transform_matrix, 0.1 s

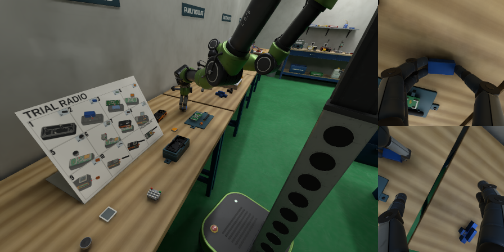R 612 -186 138, 38 12 -92, 75 -62 23, 126, tips 0 -75 146, 12 74 147, -12 74 147. L 599 -21 22, 0 0 -100, 53 -85 0, 47, tips 0 33 146, 12 -32 147, -12 -31 147. Base. Camera -66 687 478, 56 -64 -52, -73 -68 6
right matrix: 0.542 0.751 0.378 0.612 0.777 -0.619 0.116 -0.186 0.321 0.231 -0.918 0.138; gripper: 0.126; thumb: 0.000 -0.075 0.146; index: 0.012 0.074 0.147; middle: -0.012 0.074 0.147
left matrix: 0.851 0.526 0.000 0.599 0.526 -0.851 0.000 -0.021 0.000 0.000 -1.000 0.022; gripper: 0.047; thumb: 0.000 0.033 0.146; index: 0.012 -0.032 0.147; middle: -0.012 -0.031 0.147
base: 0.000 0.000 0.000

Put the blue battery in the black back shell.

right matrix: 0.542 0.751 0.377 0.612 0.777 -0.619 0.116 -0.186 0.321 0.230 -0.919 0.138
left gripper: 0.030; thumb: 0.000 0.020 0.143; index: 0.012 -0.021 0.145; middle: -0.012 -0.022 0.145
